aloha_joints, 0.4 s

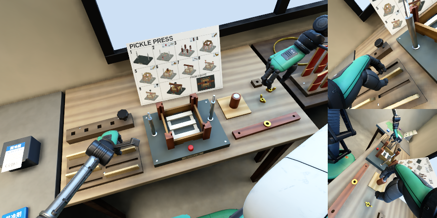R joints 106 61 -109 79 134 -76 -83, 494 -296 197, 0 0 -100, -4 100 0, 43, tips 15 18 125, 24 76 126, 6 76 126, -10 40 66, -22 39 60. L joints 56 83 -74 116 47 -46 51, 464 340 69, 0 0 -100, -100 -1 0, 19, tips 15 -30 124, 24 -64 126, 6 -64 126, -10 -40 66, -21 -39 59. Torso joints 305. Base. Camera 70 182 796, 59 -6 -81, -24 -97 -10
[0.977, 1.441, -1.285, 2.019, 0.827, -0.795, 0.882, 0.20, 0.015, -0.030, 0.124, 0.024, -0.064, 0.126, 0.006, -0.064, 0.126, -0.010, -0.040, 0.066, -0.021, -0.039, 0.059, 1.850, 1.069, -1.897, 1.376, 2.346, -1.334, -1.445, 0.45, 0.015, 0.018, 0.125, 0.024, 0.076, 0.126, 0.006, 0.076, 0.126, -0.010, 0.040, 0.066, -0.022, 0.039, 0.060, 0.305, 0.000, 0.000, 0.000]

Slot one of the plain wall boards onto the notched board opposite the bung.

[0.964, 1.427, -1.291, 2.007, 0.801, -0.784, 0.898, 0.20, 0.015, -0.030, 0.124, 0.024, -0.064, 0.126, 0.006, -0.064, 0.126, -0.010, -0.041, 0.066, -0.021, -0.039, 0.059, 1.849, 1.068, -1.898, 1.376, 2.346, -1.334, -1.446, 0.45, 0.015, 0.018, 0.125, 0.024, 0.076, 0.126, 0.006, 0.076, 0.126, -0.010, 0.040, 0.066, -0.021, 0.039, 0.060, 0.305, 0.000, 0.000, 0.000]
